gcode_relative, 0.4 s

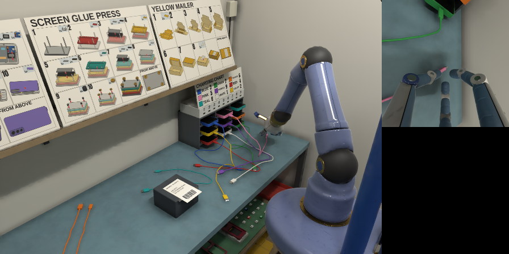R 485 -409 49, 46 -55 -69, -43 -82 37, 21, tips 0 -18 146, 16 9 146, -16 10 146. Base. Camera -132 875 759, 59 -67 -45, -75 -66 0

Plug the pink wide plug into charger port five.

G91 G1 X-0.1 Y1.2 Z0.8 A-3.0 B-3.0 C1.0 S17.0
M100 (thumb) 0.0 1.8 0.2
M100 (index) -2.5 -1.4 -0.2
M100 (middle) 1.5 -1.0 0.3
